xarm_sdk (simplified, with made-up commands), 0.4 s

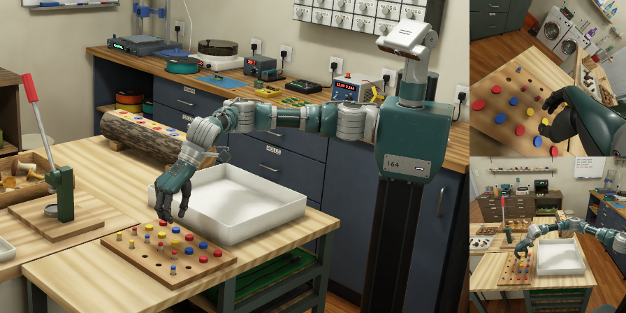R 582 -504 87, -2 0 -100, 91 -40 -2, 26, tips 15 26 125, 24 68 125, 6 68 125, -10 40 66, -21 39 60. Base. Camera 1940 121 800, -89 -31 -34, -35 93 6
arm.set_servo_cartesian([582.5, -504.0, 86.9, -178.8, 0.5, 66.1])
arm.set_gripper_position(234)
arm.move_thumb(14.6, 26.1, 124.7)
arm.move_index(23.9, 67.5, 125.2)
arm.move_middle(5.9, 67.5, 125.4)
arm.move_ring(-9.7, 40.4, 66.0)
arm.move_little(-21.0, 38.8, 59.8)
base.move(0.0, 0.0, 0.0)

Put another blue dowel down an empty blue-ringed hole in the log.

arm.set_servo_cartesian([678.7, -457.1, 70.8, -179.2, 0.7, 63.9])
arm.set_gripper_position(232)
arm.move_thumb(14.8, 26.4, 124.4)
arm.move_index(23.9, 67.6, 125.2)
arm.move_middle(5.9, 67.4, 124.8)
arm.move_ring(-9.8, 40.5, 65.7)
arm.move_little(-21.6, 39.4, 59.1)
base.move(-0.1, -0.1, 0.0)
